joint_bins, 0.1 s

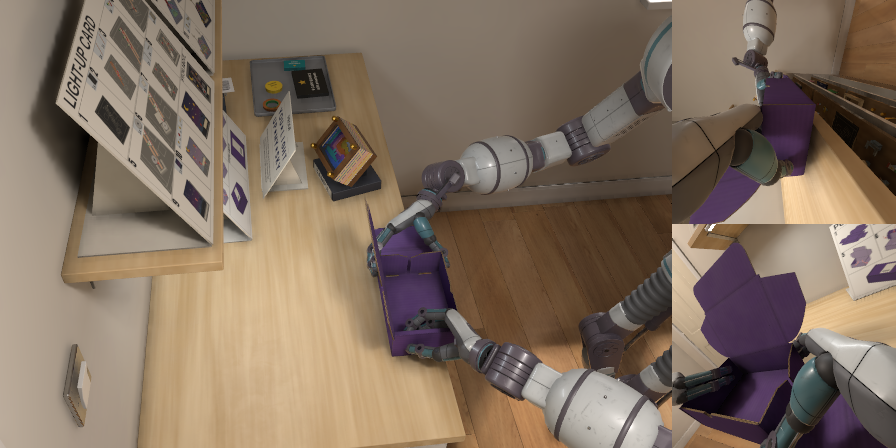R joints 22 31 -15 105 74 -41 24, 637 -107 839, 0 87 -49, 100 1 2, 119, tips 20 -25 145, 29 141 144, 5 140 150. L joints 49 54 -56 109 84 -16 -94, 672 113 848, 79 -24 -56, 19 97 -15, 8, tips 24 -50 153, 30 -79 154, 6 -78 153. Torso joints 502. Base. Camera 945 945 2063, -9 -70 -71, -99 12 1

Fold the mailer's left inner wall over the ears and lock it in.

126 127 129 129 125 131 131 255 127 128 128 128 128 128 128 128 128 128 128 128 128 128 128 128 0 128 128 128 128 128 128 128 128 128 128 128 128 128
